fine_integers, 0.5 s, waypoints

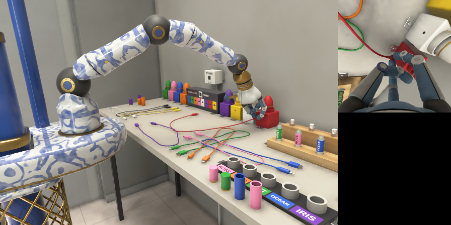R 716 -229 55, 43 -1 -90, 90 -1 43, 16, tips 0 28 102, 10 -1 144, -10 -1 143. Base. Camera -71 -895 360, 47 84 -26, 86 -50 -7
71593,-22885,5523,19856,19620,4397,1625,0,2847,10239,1000,-120,14367,-979,-109,14341,0,0,0

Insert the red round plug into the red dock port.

73099,-22797,5527,19838,19604,4410,1933,0,2846,10158,-1124,-414,13134,1173,-423,12995,2,-10,0
